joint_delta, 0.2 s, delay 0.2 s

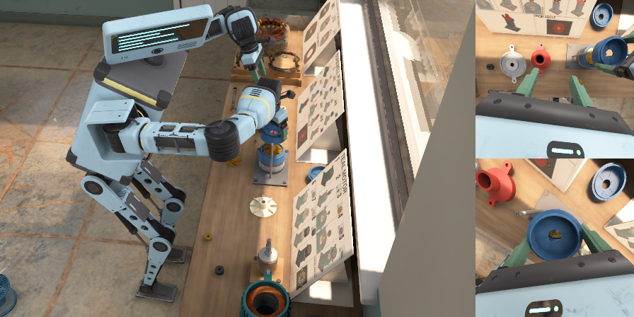R joints 125 14 -95 89 -84 77 24, 520 16 188, 11 16 -98, 78 -63 -2, 95. L joints 118 48 -65 125 -92 103 66, 451 195 291, 34 -5 -94, -15 -99 0, 60. Torso joints 417. Base. Camera 581 -1389 1360, -10 72 -68, 99 13 0

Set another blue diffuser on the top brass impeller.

R493503496506492494504490 L500500500501500500501500 B500500500
